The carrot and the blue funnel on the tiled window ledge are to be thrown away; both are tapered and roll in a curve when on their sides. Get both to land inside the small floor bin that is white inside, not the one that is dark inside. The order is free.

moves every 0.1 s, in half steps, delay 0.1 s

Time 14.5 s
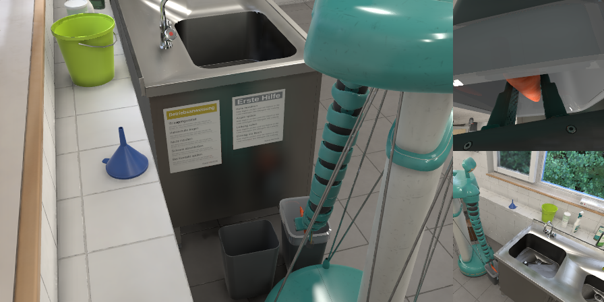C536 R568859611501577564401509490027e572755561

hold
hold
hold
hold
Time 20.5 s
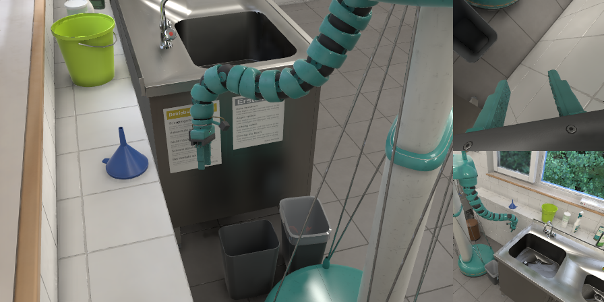C536 R472756579504592461473463411049e518684582

R463420455505478490500
R468432461505484493500e446440473
R469428456505482493500
R461408447506478495500
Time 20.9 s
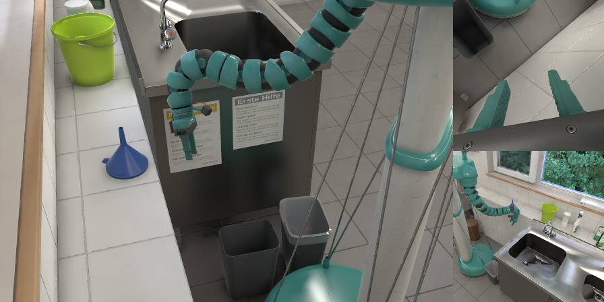C536 R463738569516592465485468407049e505672576

R453396438509476498500
R450392432511476501500
R449396430513478502500
R449398425512478505500
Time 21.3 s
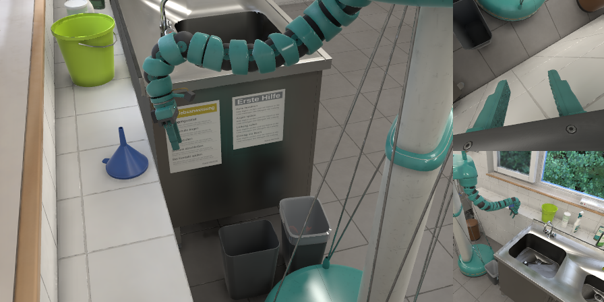C536 R454718556523594474500474404049e493652569

R448400423511480509500
R444402422512482513500
R442406420512482516500
R438406418512484519500
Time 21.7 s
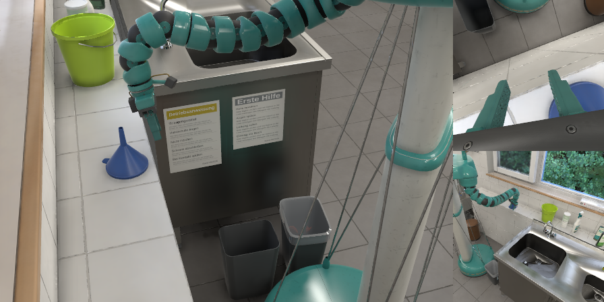C536 R443698541521597487516483403049e482633563

R438414424510486520500
R442424431510488520500
R452438446507490517500
R467456460505494514500e485434471
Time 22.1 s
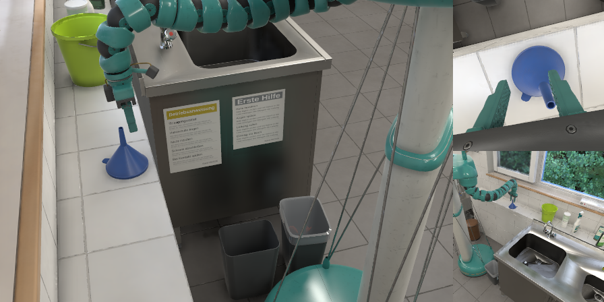C536 R430680526509600496528494404049e474614551

R480474475502496509500e487444485
R495488491501498504500e496470496
Re500494503
hold
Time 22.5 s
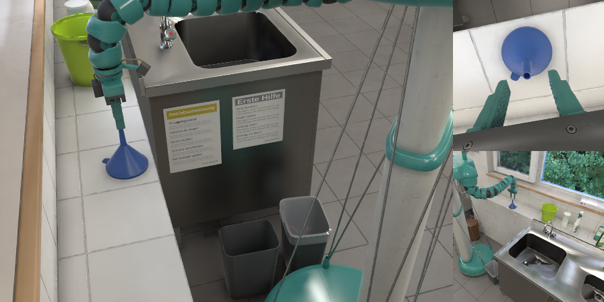C536 R424674520502600499531498405049e472603546

hold
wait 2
R503498500
R504498502
hold
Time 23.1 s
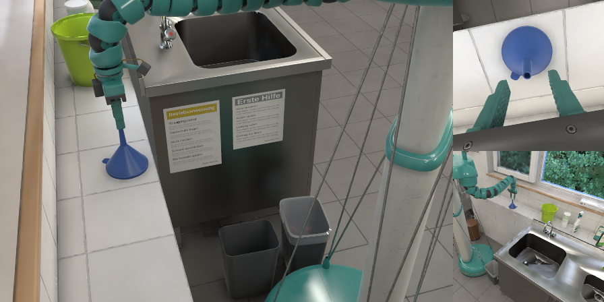C536 R425674520502600499531498405049e472603546

hold
hold
R503526497
R503552497
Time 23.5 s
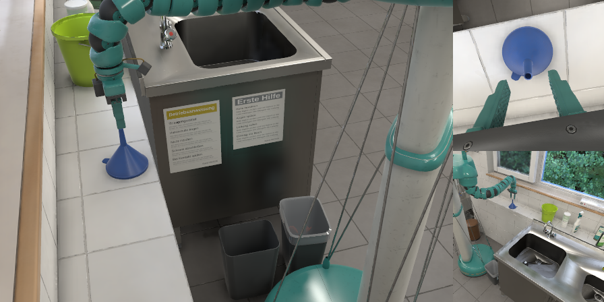C536 R425674521502600499531498405049e472603547

R503560497
R500550497
R503540497
R504530499
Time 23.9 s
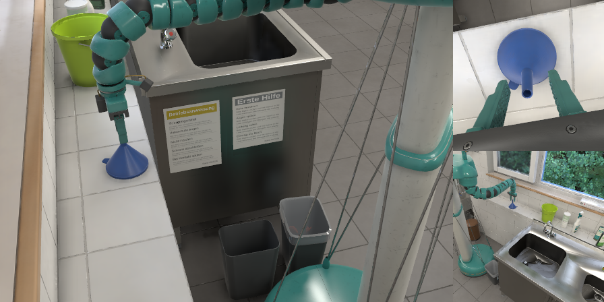C536 R425686520502600499531498405049e472609546

R503516500
R501506501
hold
hold
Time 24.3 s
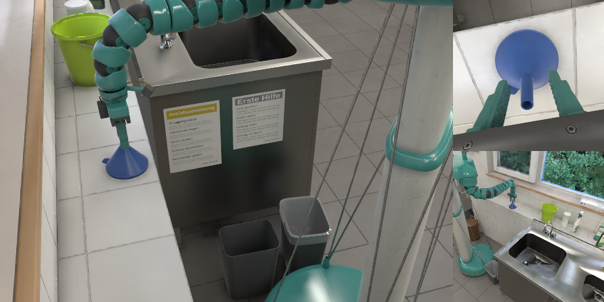C536 R425689520502600499531498405049e472611545

hold
hold
hold
R500498497
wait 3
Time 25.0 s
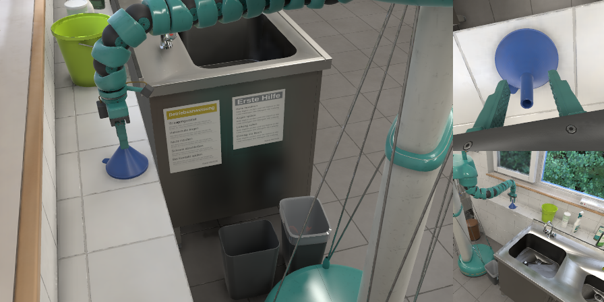C536 R425689520502600499531498405049e472611545

R504498499500500500462
hold
hold
hold
hold
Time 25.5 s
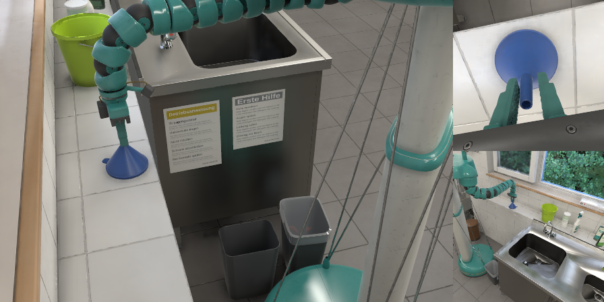C536 R425689520502600499531498405017e472611545

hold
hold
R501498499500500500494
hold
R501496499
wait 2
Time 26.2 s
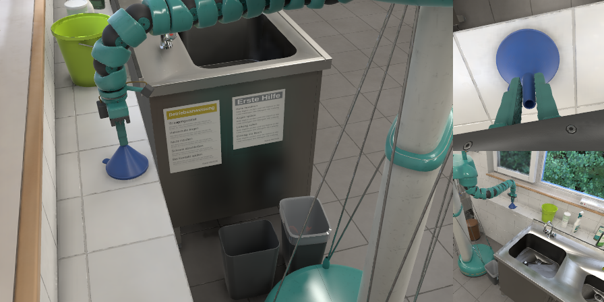C536 R425689520502600499531498405017e472611545

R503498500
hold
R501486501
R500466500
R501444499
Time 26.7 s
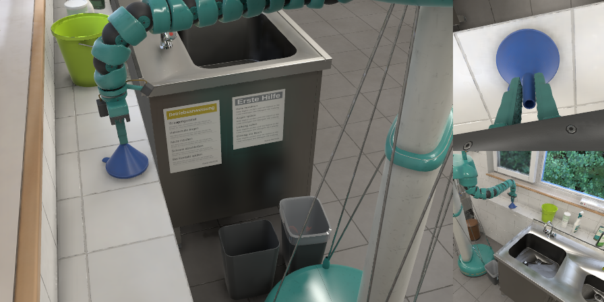C536 R425687520502600499531498405017e472610545

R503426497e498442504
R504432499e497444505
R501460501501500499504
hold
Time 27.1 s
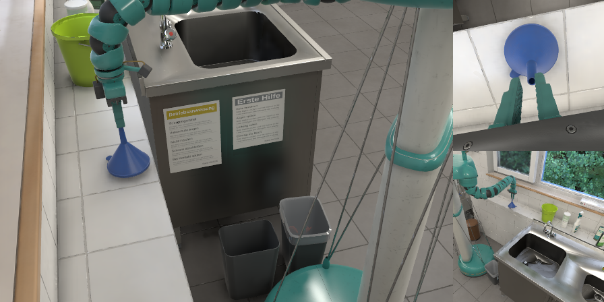C536 R425674520502600499531498405017e472601546

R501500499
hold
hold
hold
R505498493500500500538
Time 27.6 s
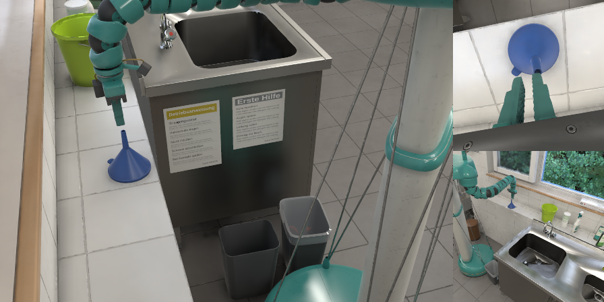C536 R425674520502600499531498405012e472600546

R508500488
R511500485
R509502486
R506506489
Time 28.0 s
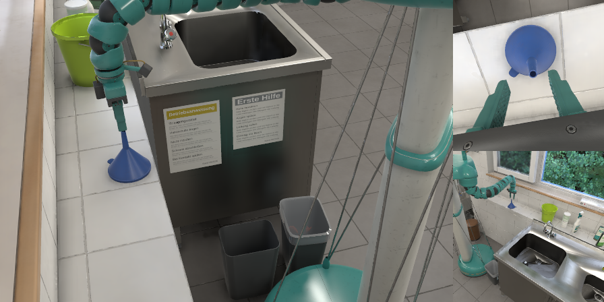C536 R426674518502600499531498405050e472601545

R505514493
R503528497
R503540500
R503550500
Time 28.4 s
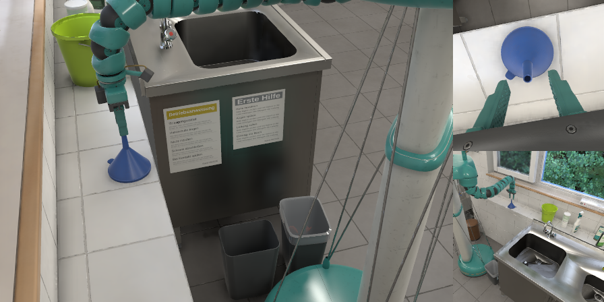C536 R427678517502600499531498405050e472602544

R503552497
R503544497
R503530500
R503514500
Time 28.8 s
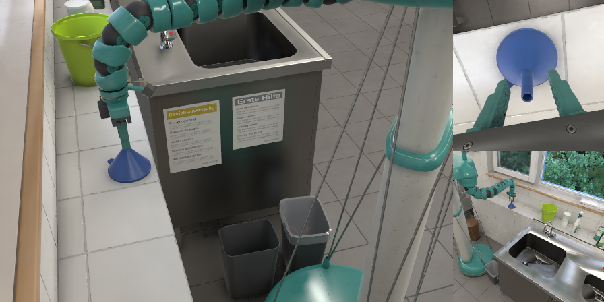C536 R427687517503600499531498405050e472608543

hold
hold
R501498501
hold
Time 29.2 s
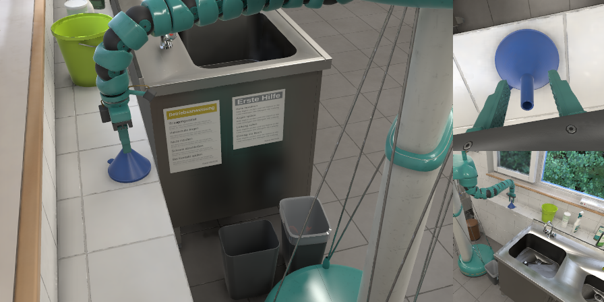C536 R427690517502600499531498405050e472609543

hold
R501500499500500500493
hold
hold
hold
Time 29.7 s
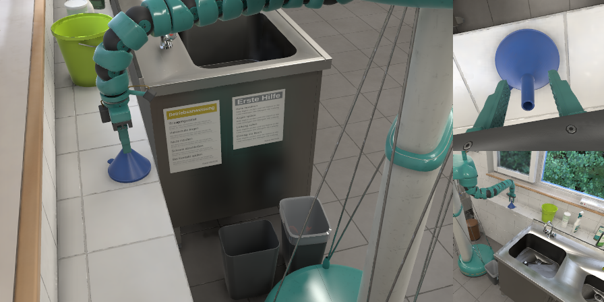C536 R427690517503600499531498405050e472609543

R503498500500500500493
hold
R501498499500500500493
R501498499
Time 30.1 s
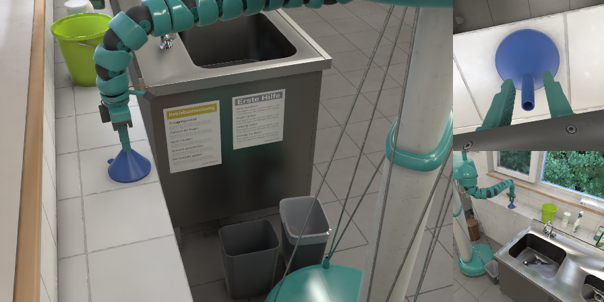C536 R427690517503600499531498405036e472609543

R501498499500500500493
hold
R503498500501500501493
hold
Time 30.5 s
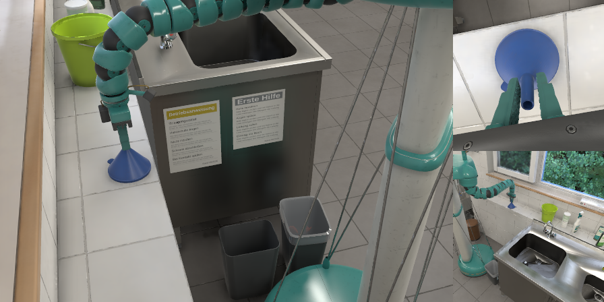C536 R427690517503600499531498405022e472609543

R503498500500500500493
R501500499
R501496499500500500493
R501478499
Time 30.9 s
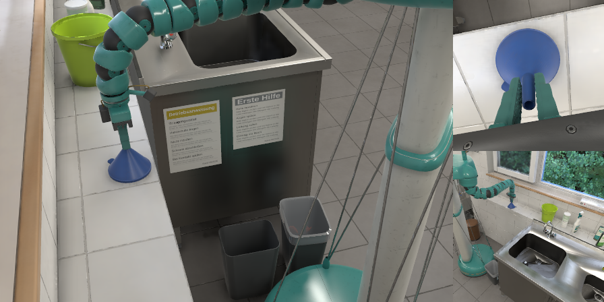C536 R427690517503600499531498405017e472609543

R501456499
R503432500
R503420500
R501442499
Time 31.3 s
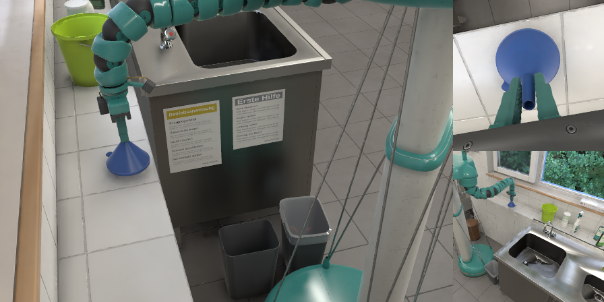C536 R427682517502600500531499405017e473605543

R501476499
hold
hold
hold
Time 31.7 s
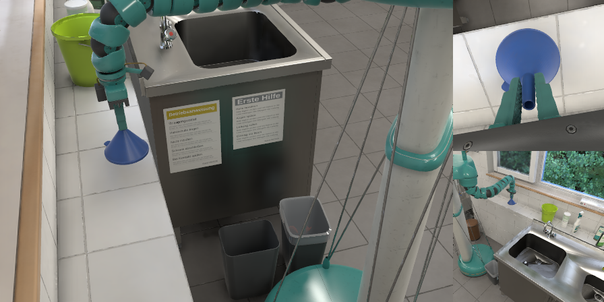C536 R427675517503600499531499405017e473601544

R518500524506500495500
R539502551512502487500
R565504582518502476500
R582510601522502470500
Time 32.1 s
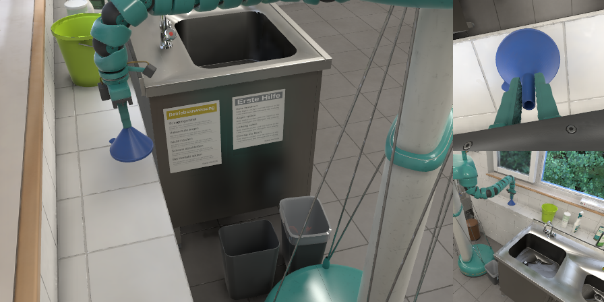C536 R430675521506600503531501405017e473600546

R590520610522504467500
R590534607519506467500
R586554600513506467500
R578572588509506471500
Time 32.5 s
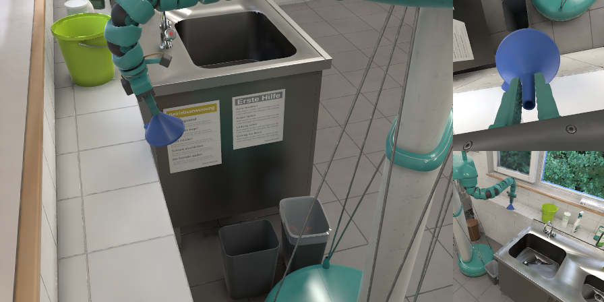C536 R447680543527595516529508405017e475600556

R572586581506506476500
R569594572501506480500
R564596566500506484500
R561598563498506489500
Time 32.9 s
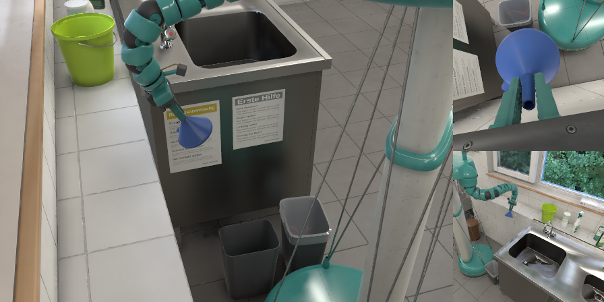C536 R462697560545587518526506404017e476610566

R562600560498506491500
R563604553496506493500
R564606551495504494500
R564604551496504496500
